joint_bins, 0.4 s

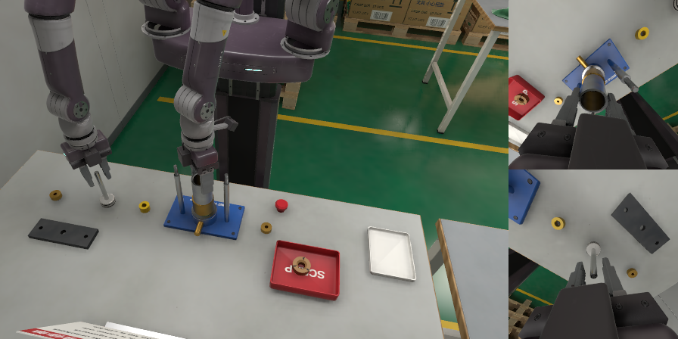R joints 15 43 35 92 1 10 -66, 402 -283 928, 0 0 -100, 77 -64 0, 34. L joints -30 38 33 89 0 20 -20, 395 -4 976, 0 0 -100, -77 -64 0, 49. Torso joints 871. Base. Camera 935 196 1596, -69 -10 -71, -18 98 5

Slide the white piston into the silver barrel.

128 129 128 127 129 129 128 0 128 130 128 126 128 128 128 206 128 128 128 128
